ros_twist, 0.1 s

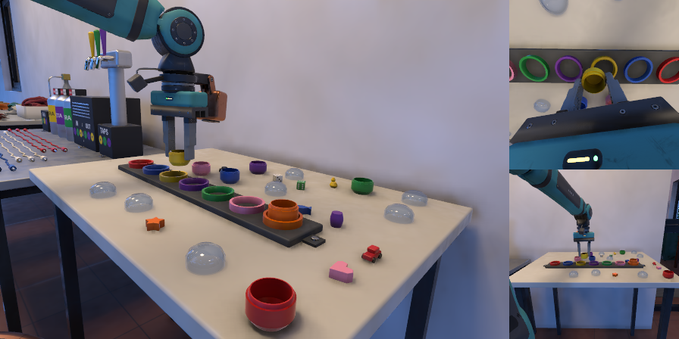R 456 -231 72, 0 0 -100, 0 100 0, 42. Camera 0 -680 191, 84 50 -23, 52 -86 4

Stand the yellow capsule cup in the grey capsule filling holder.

twist: {linear: {x: 0.007, y: 0.018, z: -0.089}, angular: {x: 0.00, y: 0.00, z: 0.00}}
gripper: {position: 0.039}
